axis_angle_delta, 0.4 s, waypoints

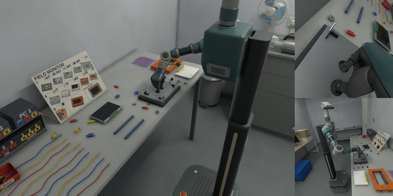R 453 -143 837, -2 5 -100, 3 100 5, 8, tips 15 30 124, 15 61 126, 7 45 64, -10 43 57, -21 41 52. Base. Camera -195 1072 1715, 43 -70 -57, -86 -51 -2

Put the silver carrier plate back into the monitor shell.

position: 0.0 0.0 -0.1; rotation: -0.87 -0.48 0.05 0.1; gripper: 1.5; thumb: 0.0 -0.6 0.0; index: -0.1 0.6 0.0; middle: 0.0 0.0 0.0; ring: 0.0 0.0 0.0; little: 0.0 0.0 0.0
base: 0.0 0.0 0.0
